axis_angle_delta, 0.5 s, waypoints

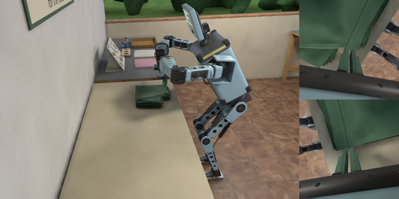R 439 -114 916, 0 24 -97, 100 1 0, 7. L 426 69 928, 1 -5 -100, -97 -23 1, 5. Base. Camera 619 1917 1764, -3 -89 -46, -100 5 -3

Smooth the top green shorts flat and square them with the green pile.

right position: -1.6 2.1 -2.6; rotation: -1.00 0.01 0.00 9.9; gripper: 0.0
left position: -0.5 -0.2 -3.7; rotation: -0.08 -0.03 -1.00 11.2; gripper: 0.0
base: 0.0 0.0 0.0
